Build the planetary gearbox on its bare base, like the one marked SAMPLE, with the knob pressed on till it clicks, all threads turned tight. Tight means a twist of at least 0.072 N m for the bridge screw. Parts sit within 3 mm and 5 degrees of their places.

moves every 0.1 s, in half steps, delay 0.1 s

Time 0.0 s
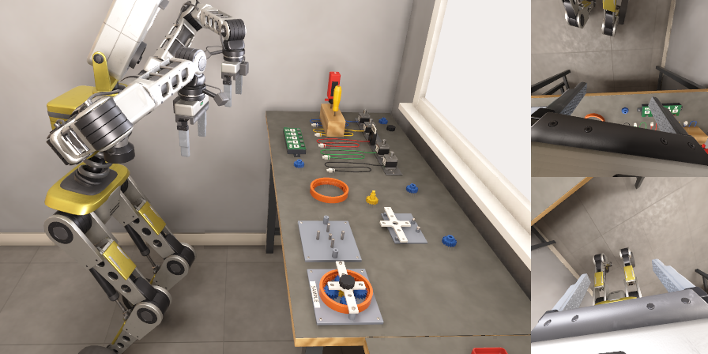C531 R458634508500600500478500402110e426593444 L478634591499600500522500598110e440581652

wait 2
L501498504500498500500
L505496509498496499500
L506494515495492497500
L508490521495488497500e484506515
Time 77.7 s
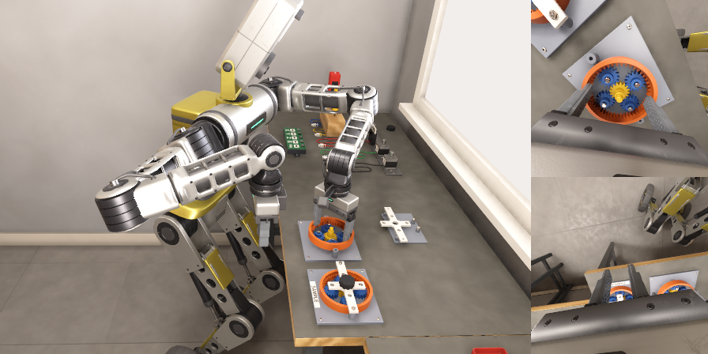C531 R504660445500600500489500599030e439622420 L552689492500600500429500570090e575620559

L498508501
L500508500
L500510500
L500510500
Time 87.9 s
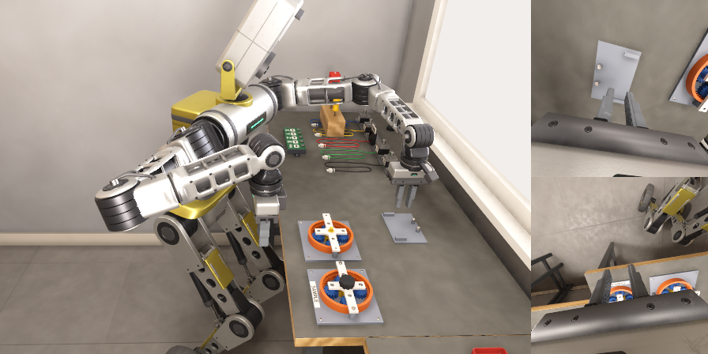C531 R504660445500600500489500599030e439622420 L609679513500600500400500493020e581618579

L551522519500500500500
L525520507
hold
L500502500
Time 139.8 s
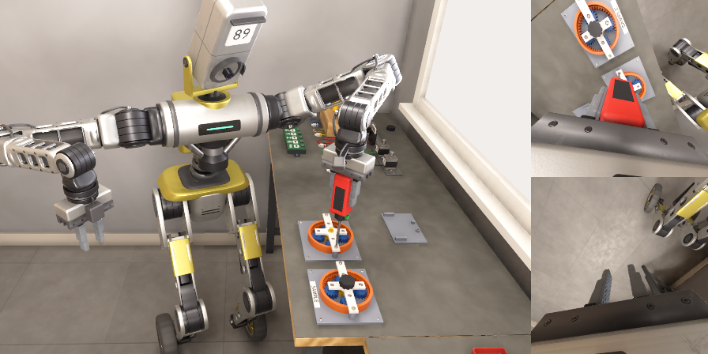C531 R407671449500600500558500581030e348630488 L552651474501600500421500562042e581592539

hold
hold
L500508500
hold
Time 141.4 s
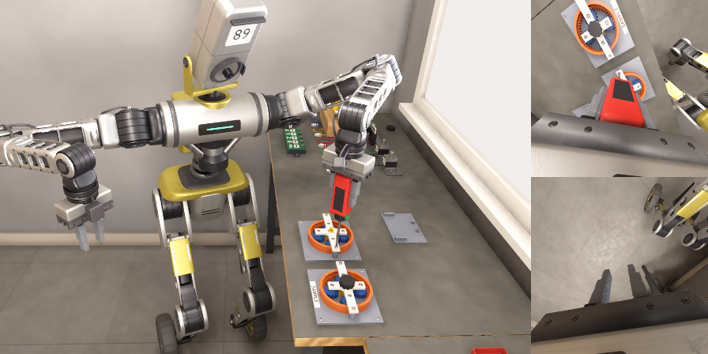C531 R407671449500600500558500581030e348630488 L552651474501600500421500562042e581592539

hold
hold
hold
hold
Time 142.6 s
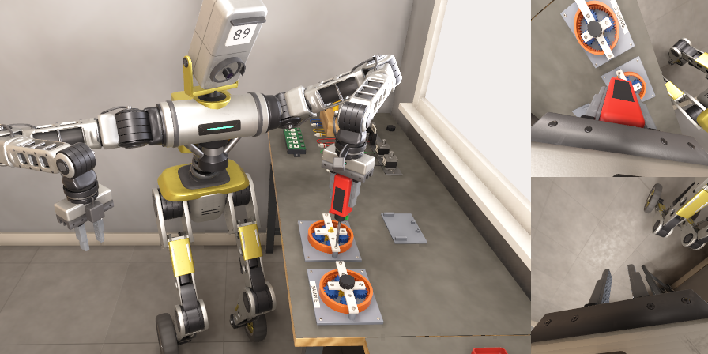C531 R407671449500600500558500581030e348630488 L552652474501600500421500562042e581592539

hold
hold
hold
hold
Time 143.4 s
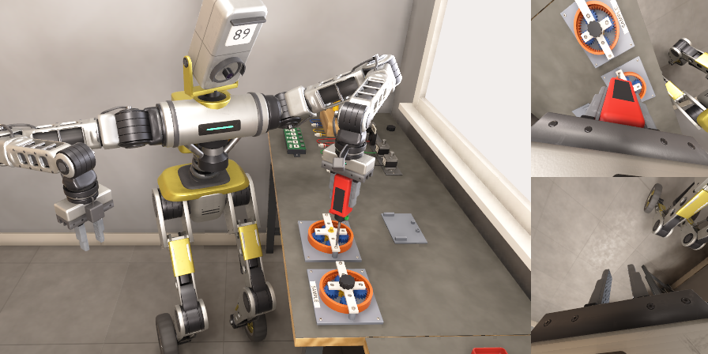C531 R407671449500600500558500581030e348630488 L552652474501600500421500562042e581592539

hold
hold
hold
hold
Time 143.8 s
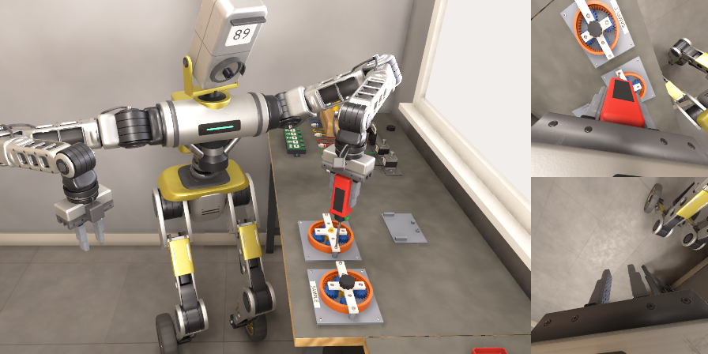C531 R407671449500600500558500581030e348630488 L552652474501600500421500562042e581592539

hold
L500508500
hold
hold
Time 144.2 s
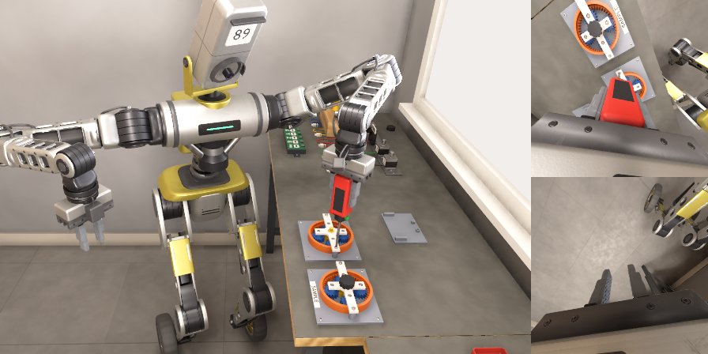C531 R407671449500600500558500581030e348630488 L552652474501600500421500562042e581592539

hold
hold
hold
hold
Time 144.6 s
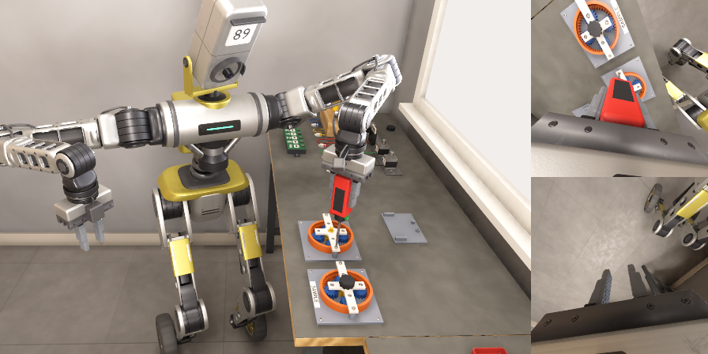C531 R407671449500600500558500581030e348630488 L552652474501600500421500562042e581592539

hold
hold
L500508500
hold
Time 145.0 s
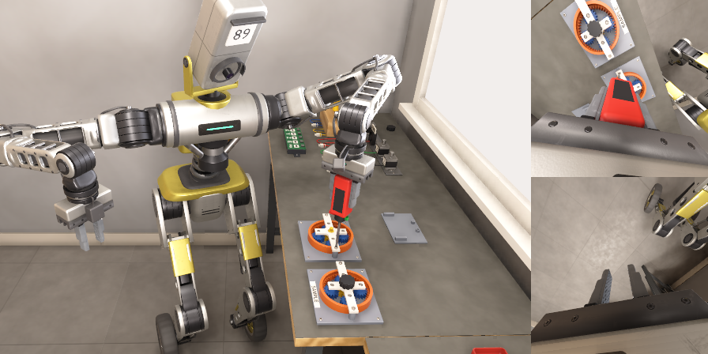C531 R407671449500600500558500581030e348630488 L552652474501600500421500561042e581592539

hold
hold
hold
hold
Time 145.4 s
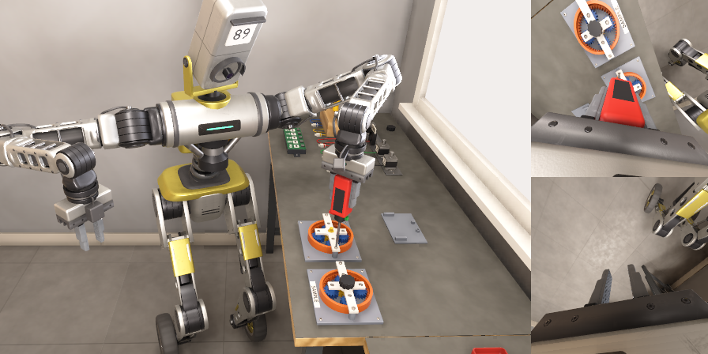C531 R407671449500600500558500581030e348630488 L552652474501600500421500561042e581592540

hold
hold
hold
hold
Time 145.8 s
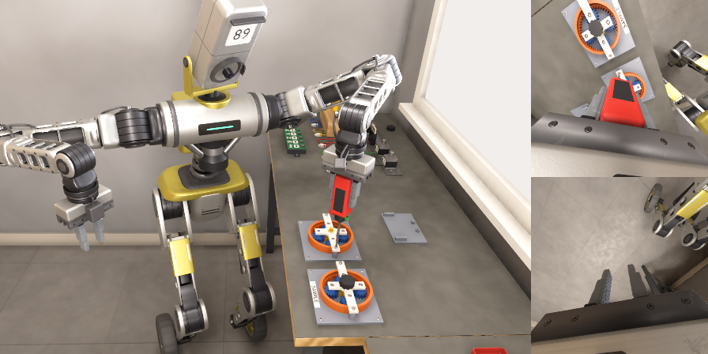C531 R407671449500600500558500581030e348630488 L552652474501600500420500560042e581592540

hold
hold
hold
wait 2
L500490500
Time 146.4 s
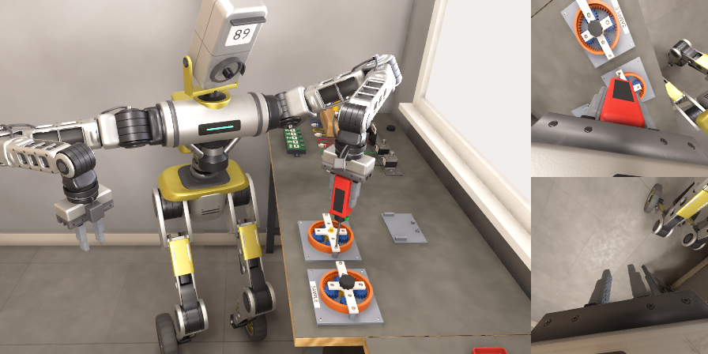C531 R407671449500600500558500581030e348630488 L552652474501600500420500561042e581592539

L504474505
L515460523498502501500
L528448548499500498500
L539456572503496497500
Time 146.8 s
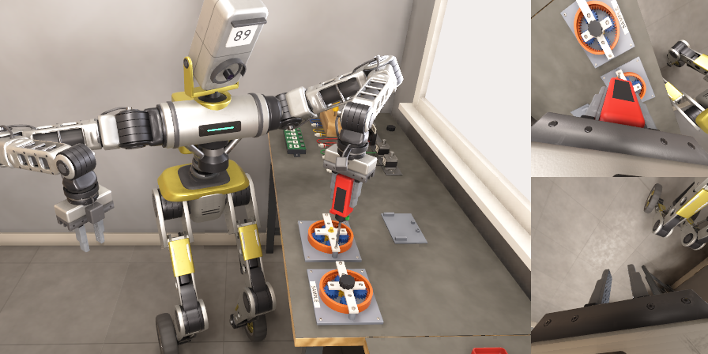C531 R407671449500600500558500581030e348630488 L555648477500600499421500561042e582591546

L550482579502494499500
L553488585500494500500e529550587
L552490587500494500500
L554494587502494499500
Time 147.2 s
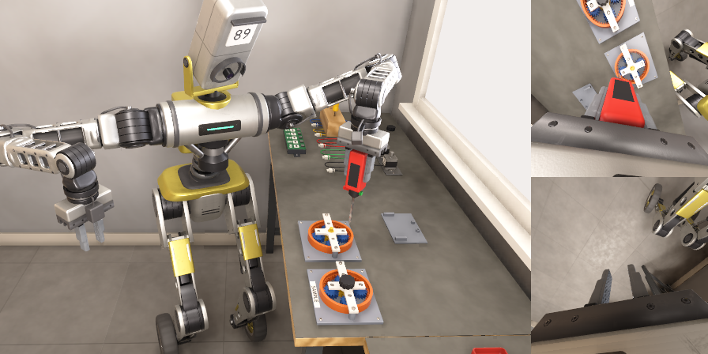C531 R407671449500600500558500581030e348630488 L565643495500600499418501558042e588601565

L552496587502496499500
L547498578502496499500
L543500569502494499500
L535498557
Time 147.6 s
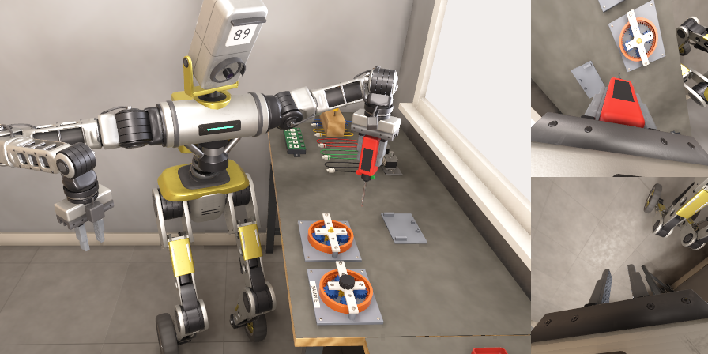C531 R407671449500600500558500581030e348630488 L576643512500600500416500555042e590617579

L523498537e496528528
L512498519e494502523
L508498514500498500500e494498516
L508498514e495502518
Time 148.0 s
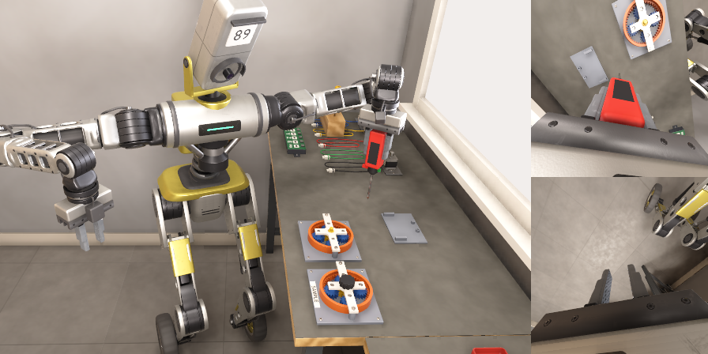C531 R407671449500600500558500581030e348630488 L581643520500600500416500554042e589620584

L508498514e494498516
L508498514e494496514
L508498514e492494517
L508498514e492494517
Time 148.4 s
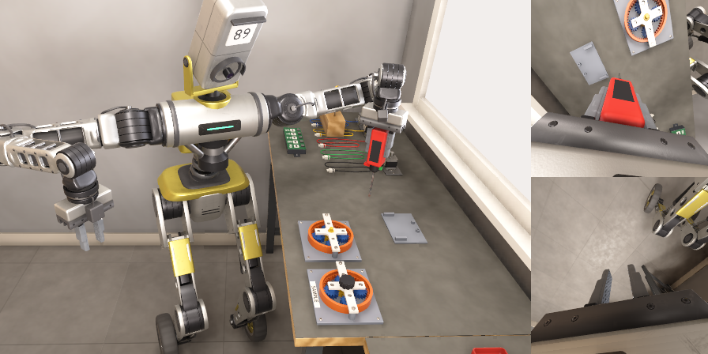C531 R407671449500600500558500581030e348630488 L582643523500600500415500553042e588620588

L508498514499498498500e492496517
L508500514e489488520
L508500514e484478525
L509500516e479468529
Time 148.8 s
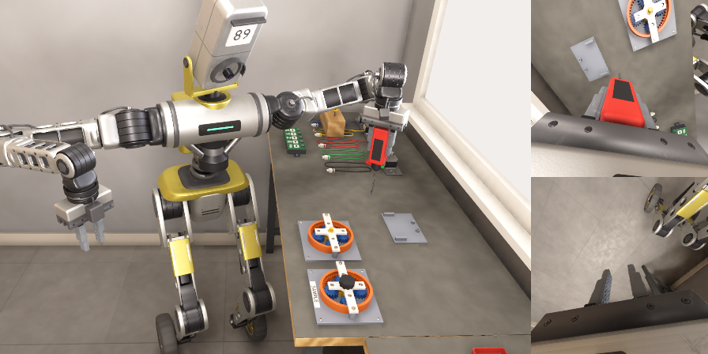C531 R407671449500600500558500581030e348630488 L584643526500600500415500552042e585617593

L521504536501498502500e457446552
L534510559501496502500e431426572
L532514555500496500500e439446557
L520516534
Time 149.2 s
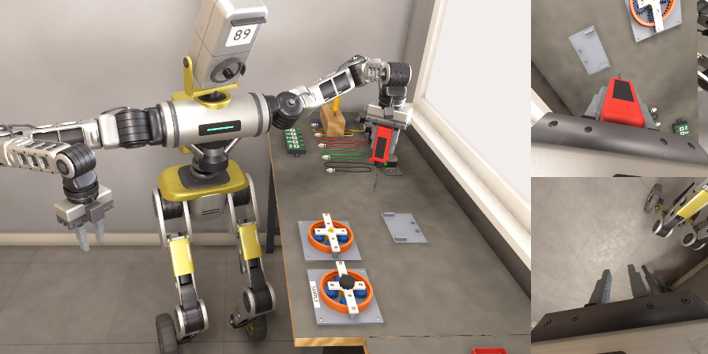C531 R407671449500600500558500581030e348630488 L590645535499600500414500550042e573605605

L510512514
hold
hold
hold
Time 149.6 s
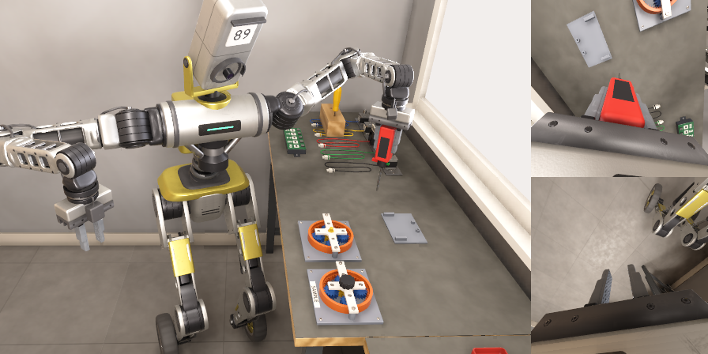C531 R407671449500600500558500581030e348630488 L592648538500600500414500550042e572605607

hold
B496500501
B487500502
L499498502 B476500504
B466500506
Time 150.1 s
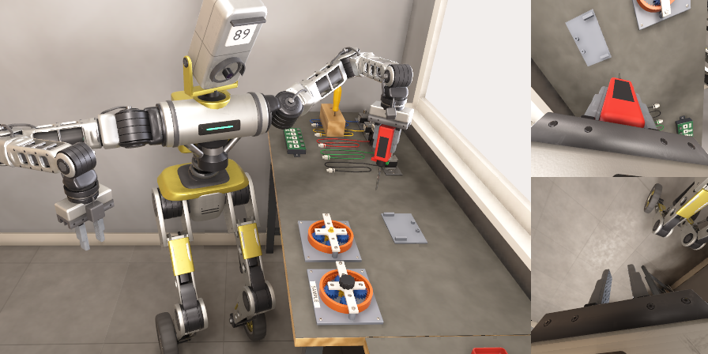C531 R406671452500600500558500582030e346630492 L591648542500600500413499550042e569605612

B457500508
B449499509
B443499510
B438499511
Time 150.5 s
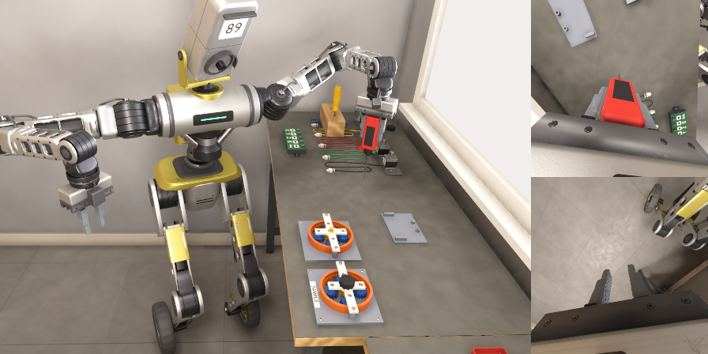C531 R401671469500600500556500583030e339630509 L583648564500600500412500548042e559605635

B435500511
B435500511
B436499511
B438499511
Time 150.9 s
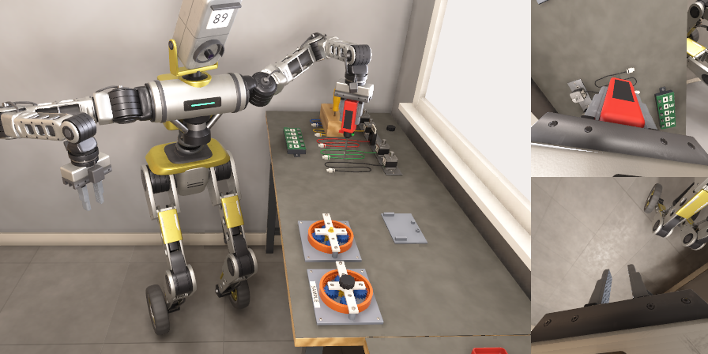C531 R392671494500600500553500585030e329630532 L571648595500600500411500545042e544605665

B442499510
B449500509
B456500508
B464500506
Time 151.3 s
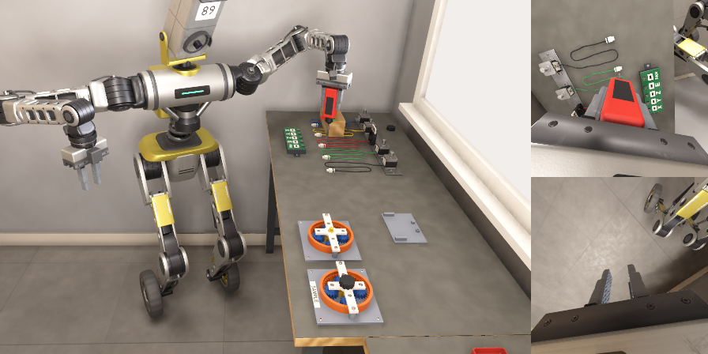C531 R384671515500600500550500587030e320630550 L560648621500600500409500542042e532605689

B474500505
B485500503
B496500502
B507500509
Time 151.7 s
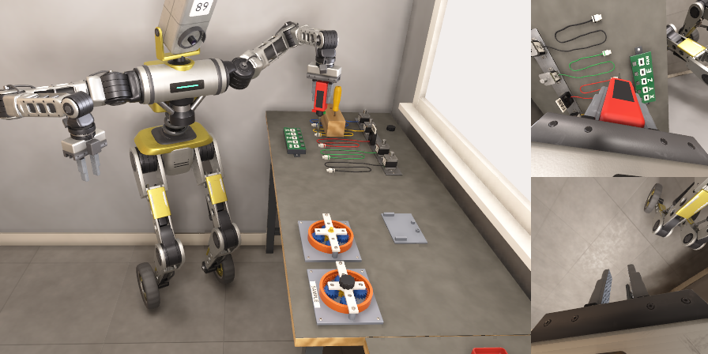C531 R381671523500600500549500587030e318630555 L555648632500600500409500541042e527605697

B520500523
L502498499 B532501538
R503502497 B543502551
L501500502500498500500 B551503560
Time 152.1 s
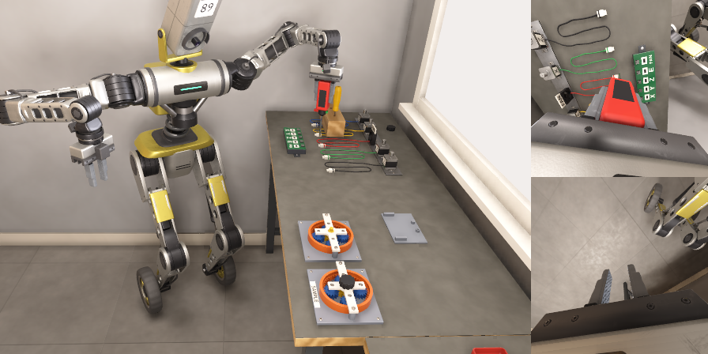C531 R395671511500600500541500591030e333630533 L559647634500600500406500533042e526605697

B556503566
R502500499 B558504569
B557504568
B553503564
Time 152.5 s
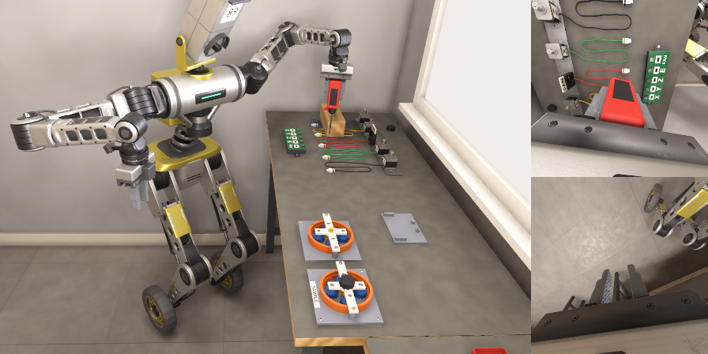C531 R435671486500600500522500598030e370630494 L570648641500600500401500512042e524605695

B546502556
B537502545
B526501531
R496498501 L500496500 B514501516
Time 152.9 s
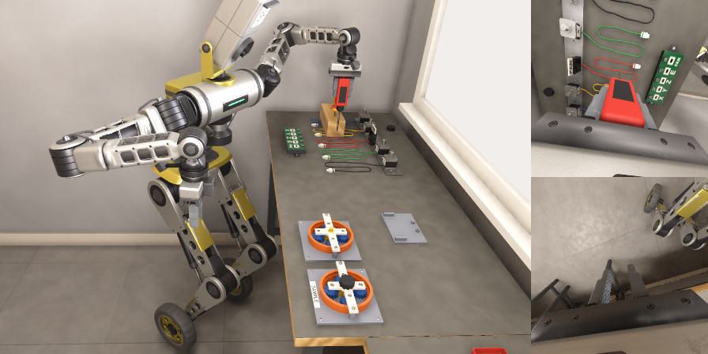C531 R469671473500600500506500600030e399630473 L577648647500600500400500496042e523605694

L499496498
R496500501
R498500501
hold
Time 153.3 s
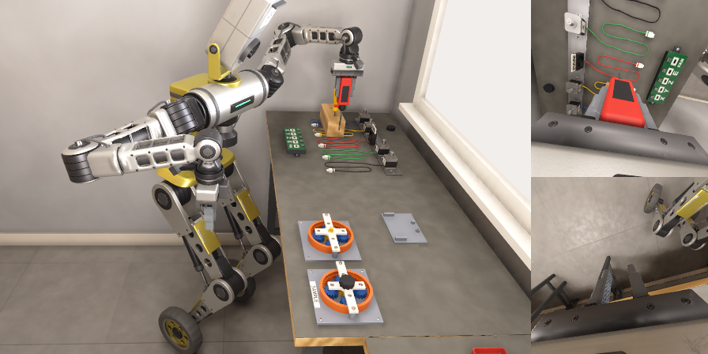C531 R471671472500600500504500600030e400630473 L578648648500600500400500494042e523605694

hold
hold
L509484508
L522470519
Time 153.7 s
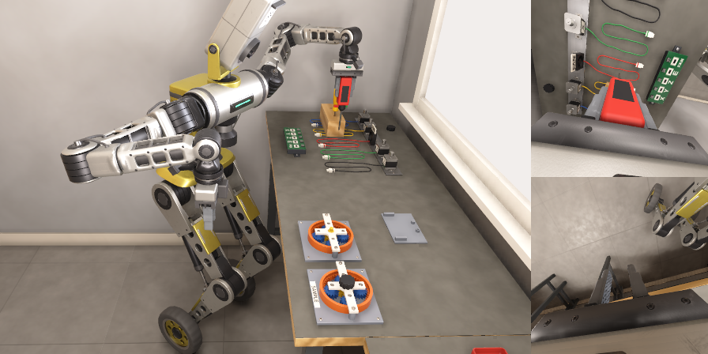C531 R471671472500600500504500600030e400630473 L578646649500600500400500494042e524605694

L537466535e507478490
L550466552e505460482
L554466566e506466484
L553470574e511482488
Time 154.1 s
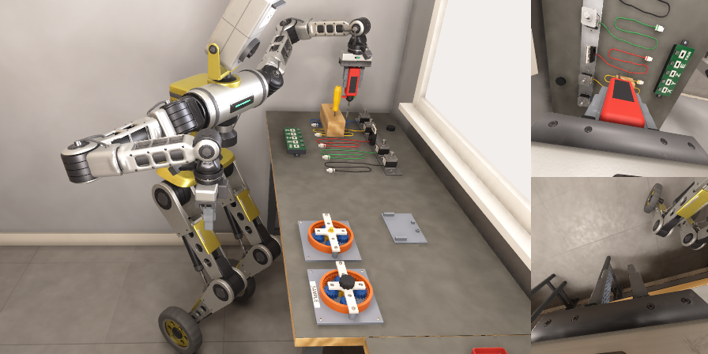C531 R471671472500600500504500600030e401630472 L589639659500600499400500494042e525599691

L541476584502500499500e505478488
L528480590e497480490
L506482592e485492500
L482488590
